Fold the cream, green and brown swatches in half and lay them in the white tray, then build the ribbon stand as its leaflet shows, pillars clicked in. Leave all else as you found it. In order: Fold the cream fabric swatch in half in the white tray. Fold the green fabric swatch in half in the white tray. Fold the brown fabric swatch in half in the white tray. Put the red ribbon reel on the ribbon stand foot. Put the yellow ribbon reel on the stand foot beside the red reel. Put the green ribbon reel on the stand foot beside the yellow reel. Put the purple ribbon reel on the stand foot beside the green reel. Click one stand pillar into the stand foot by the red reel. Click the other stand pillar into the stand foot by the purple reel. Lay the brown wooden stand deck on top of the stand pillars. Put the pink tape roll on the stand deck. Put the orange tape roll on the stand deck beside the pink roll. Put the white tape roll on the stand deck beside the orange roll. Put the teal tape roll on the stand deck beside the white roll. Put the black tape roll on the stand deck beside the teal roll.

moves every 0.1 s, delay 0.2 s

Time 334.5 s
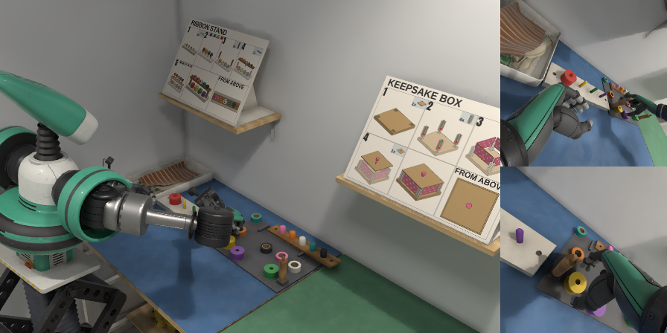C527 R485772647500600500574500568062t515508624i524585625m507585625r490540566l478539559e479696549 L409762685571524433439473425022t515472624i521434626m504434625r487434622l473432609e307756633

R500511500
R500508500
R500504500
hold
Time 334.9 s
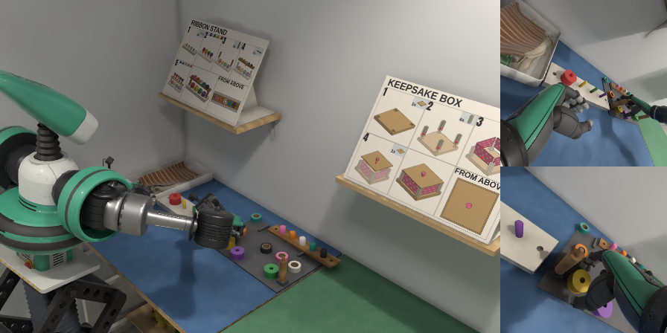C527 R485776647500600500574500568062t515508624i524585625m507585625r490540566l478539559e479698550 L409762685571524433439473425022t515472624i521434626m504434625r487434622l473432609e307756633

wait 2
Rt500505500i500495500m500495500
hold
Rt500505500i500495500m500495500
Rt500504500i500495500m500495500
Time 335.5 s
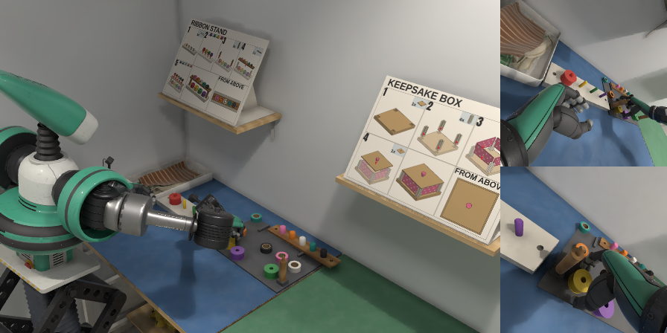C527 R485777647500600500574500568057t515510624i524583625m507583625r490540566l478539559e479698550 L409762685571524433439473425022t515472624i521434626m504434625r487434622l473432609e307756633

Rt500504500i500495500m500495500
Rt500504500i500495500m500495500
Rt500504500i500495500m500495500
Rt500499500i500495500m500495500
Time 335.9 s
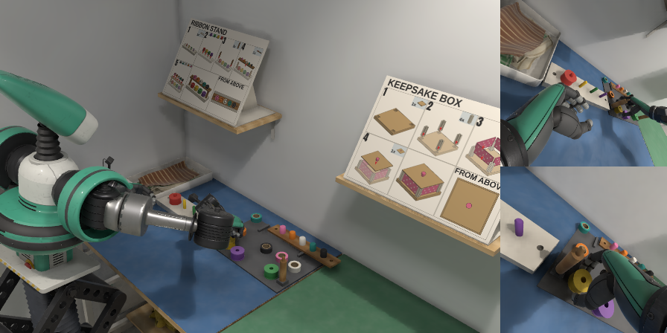C527 R485777647500600500574500568046t515516624i524576625m507576625r490540566l478539559e479698550 L409762685571524433439473425022t515472624i521434626m504434625r487434622l473432609e307756633

Rt500503500i499499500m500499500
Rt501511498i499497499m499497499r500500498l500500498
Rt501519497i499495499m499495498r500500497l501500497
Rt501518497i499493499m500493498
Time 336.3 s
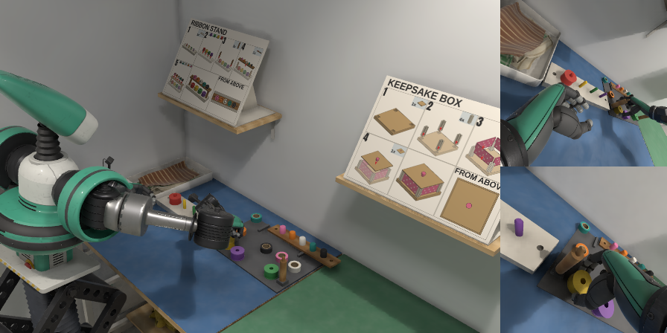C527 R485777647500600500574500568044t515515625i524574626m507574625r490540566l478539559e479698550 L409762685571524433439473425022t515472624i521434626m504434625r487434622l473432609e307756633

Rt501518497i499490499m500491498r500500497l501501497
Rt501517497i499489498r500500497
Rl500500498
Rt501514497i499491498m500493498r500500497l500500498
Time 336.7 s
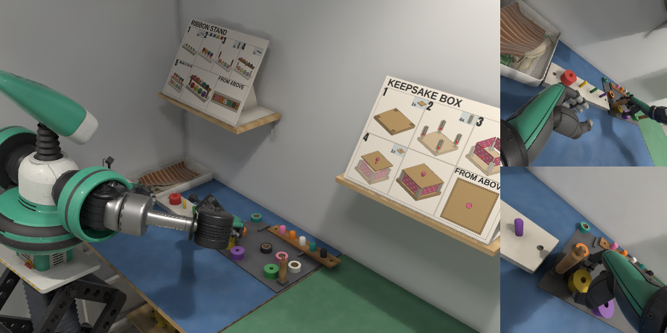C527 R485777647500600500574500568041t515518624i524574626m506574625r490540562l479540556e479698550 L409762685571524433439473425022t515472624i521434626m504434625r487434622l473432609e307756633

Rt500512498i500493499m500494498l500500498
R500498500r500501497l500501498
R500490500t500514498l500501498e501493499
R500479500t501513498r500501498e501489497
